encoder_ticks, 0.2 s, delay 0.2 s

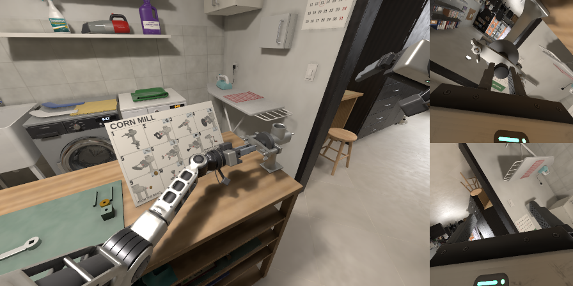R joints 68 38 -26 103 37 -91 51, 596 -270 1263, 88 0 -47, 18 93 33, 110. L joints 36 4 -16 65 92 -36 -53, 659 21 1009, 67 -74 2, 68 61 -40, 28. Torso joints 459. Base. Head 14 32. Camera 127 21 1354, 82 20 -53, 24 -97 0
2826,2479,1748,3220,2467,1016,2625,110,2455,2091,1864,2786,3093,1642,1450,28,459,0,0,2048,2207,2412

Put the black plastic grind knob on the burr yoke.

2826,2479,1748,3221,2467,1016,2625,110,2454,2086,1872,2789,3076,1635,841,0,459,0,0,2048,2205,2412
